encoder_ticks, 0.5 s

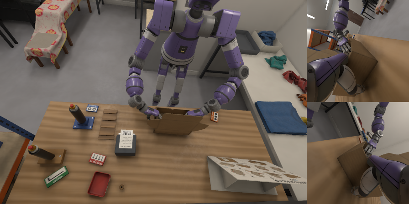R joints 39 25 -22 70 84 -64 -116, 507 -126 25, 46 26 -85, -22 96 17, 39, tips 15 20 124, 21 74 126, 4 74 125, -13 75 122. L joints 50 45 -65 86 100 -25 -96, 481 109 25, 51 -16 -85, 2 99 -17, 40, tips 15 -19 124, 21 -74 125, 4 -75 125, -13 -75 121. Torso joints 497. Base. Camera 922 -210 937, -54 5 -84, -9 99 12
2488,2330,1794,2850,3002,1317,730,39,15,20,124,21,74,126,4,74,125,-13,75,122,2615,2558,1308,3031,3183,1769,960,40,15,-19,124,21,-74,125,4,-75,125,-13,-75,121,497,0,0,2048

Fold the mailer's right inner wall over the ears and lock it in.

2482,2332,1795,2858,3001,1318,734,40,15,20,124,21,74,125,4,74,125,-13,74,122,2612,2559,1309,3032,3183,1771,959,40,15,-19,124,21,-74,125,4,-75,125,-12,-74,121,497,0,0,2048
